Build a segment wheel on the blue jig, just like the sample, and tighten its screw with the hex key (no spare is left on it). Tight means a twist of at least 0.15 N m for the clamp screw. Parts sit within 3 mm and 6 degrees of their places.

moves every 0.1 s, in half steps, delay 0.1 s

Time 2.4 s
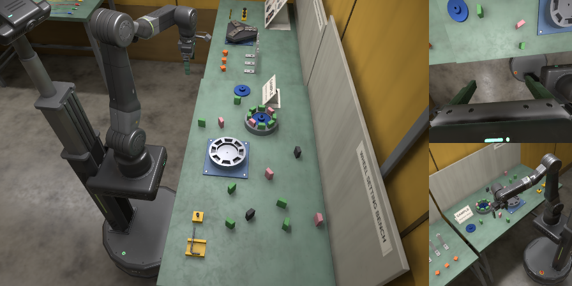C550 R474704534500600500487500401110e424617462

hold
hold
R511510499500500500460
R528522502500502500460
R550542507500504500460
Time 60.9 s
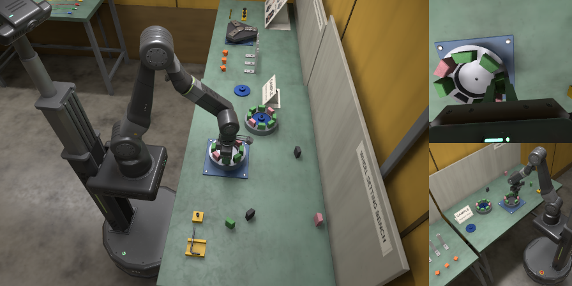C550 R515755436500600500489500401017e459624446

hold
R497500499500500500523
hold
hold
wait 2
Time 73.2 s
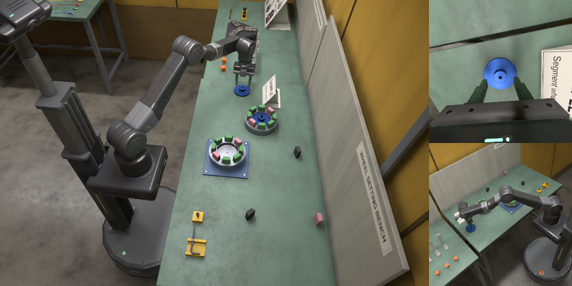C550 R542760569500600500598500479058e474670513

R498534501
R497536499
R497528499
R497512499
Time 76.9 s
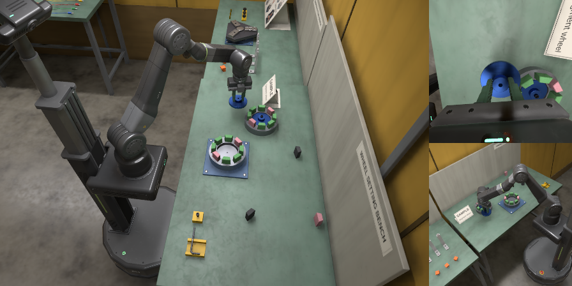C550 R531747520500600500599500514033e464638485

R471484372498480501500
R472484374497480499500
R474482373497480499500
R472482374498480501500
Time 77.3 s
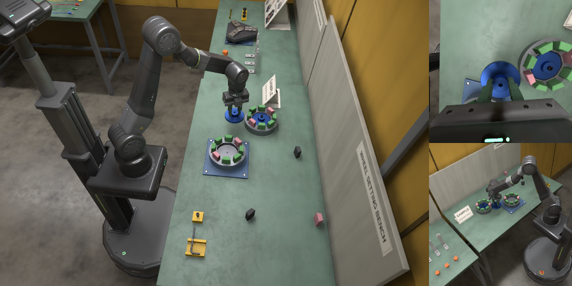C550 R525744493500600500596500528033e458628470

R472484374500480500500
R472486374500480500500
R475492379498480501500
R479500392498480501500
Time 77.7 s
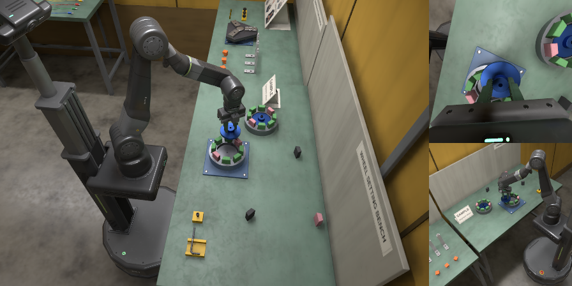C550 R519741466500600501591500542033e451622456

R486510425497486499500
R491516458499492498500
R497512484
R500504496
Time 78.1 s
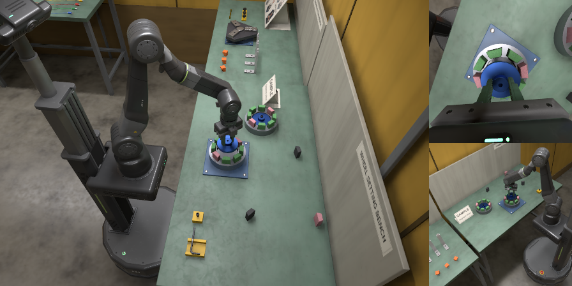C550 R516744452500600500586500551033e449620450

hold
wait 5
R498498501
hold
hold
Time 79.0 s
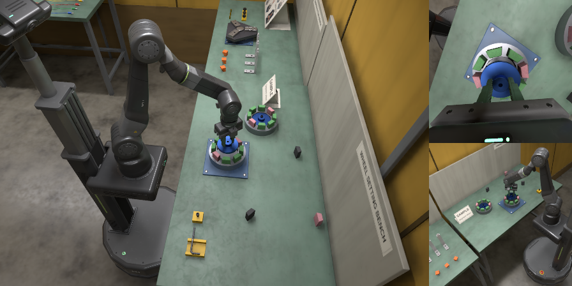C550 R516744452500600500586500551033e450621450

hold
R500514500
R500530500
R498538501
R497536499
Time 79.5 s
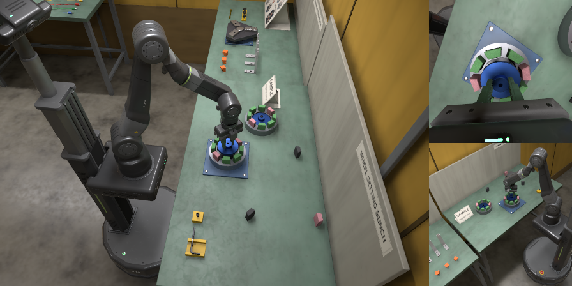C550 R517749452500600500586500551033e453622451

R497528499
R500520500500500500500
R497518499
R497518499
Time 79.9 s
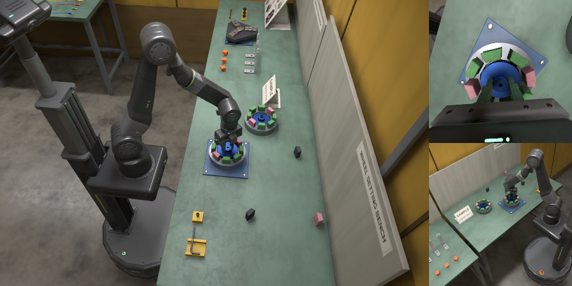C550 R517756452500600500586500551033e458624452

hold
hold
R497498499
hold
hold
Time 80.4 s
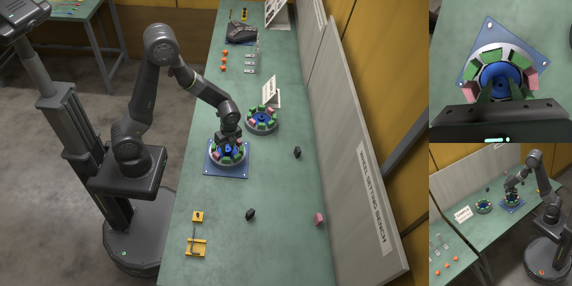C550 R516758452500600500586500551033e460625453

hold
R500498500500500500519
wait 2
R497498499
hold
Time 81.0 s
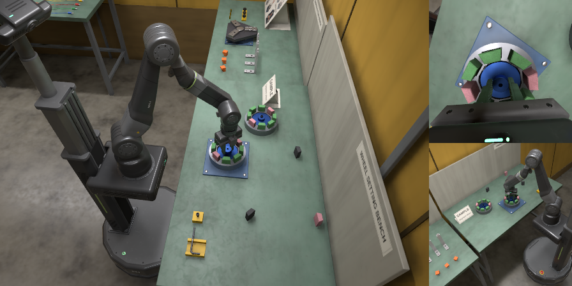C550 R517758452500600500586500551036e460625453

R497500499
R497490499500500500480
R497474499
R492452484500502500500
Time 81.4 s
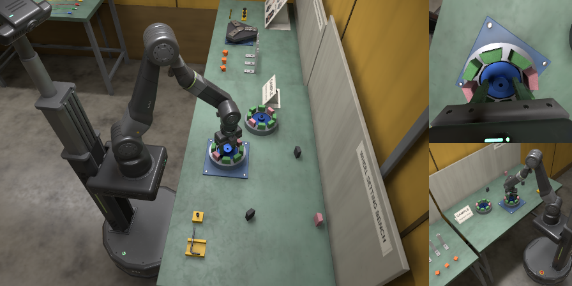C550 R517757452500600500586500551052e460625453

R482430458500504500500
R469434426500506500500
R456464399500508500500
R450496382498508501500
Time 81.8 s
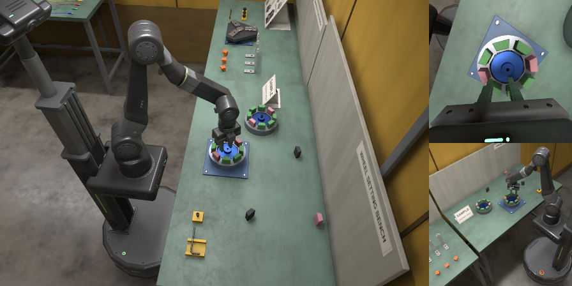C550 R513745443500600500588500548032e448620447

R450514378498508501500
R450520378498506501500
R448520379498506501500
R448522379498506501500
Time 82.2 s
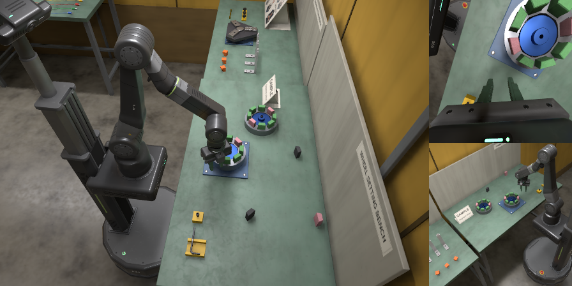C550 R502746418500600500590500543032e444618438

R447522377498506501500
R451522380498506501500
R452524388498506501500
R463526409498506501500
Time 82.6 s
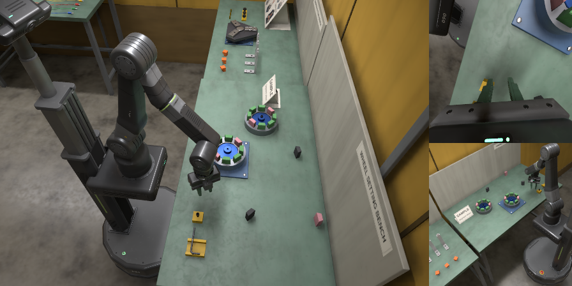C550 R491750392500600501592500539032e446619427

R476524441
R485516469
hold
hold
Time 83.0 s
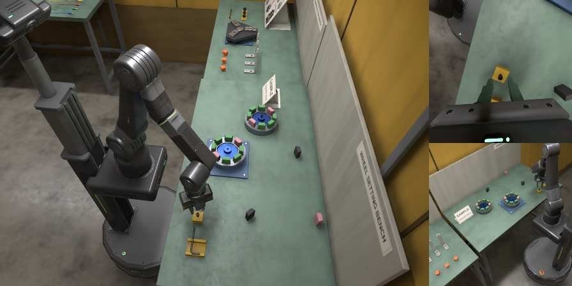C550 R485755377499600501593500536032e449622418

R501500502
R500500500
R500508500499500498500
R501524502
